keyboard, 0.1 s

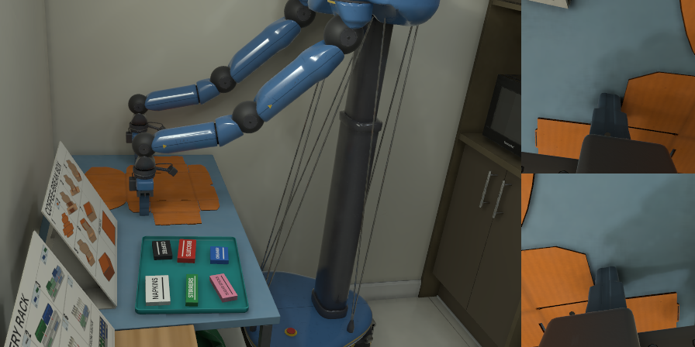R -386 836 1949, 0 100 0, -24 0 97, 0. L -290 836 1556, 0 100 0, -24 0 97, 0. Base. Camera 1648, 4 40 92, 100 -9 0

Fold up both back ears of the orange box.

-
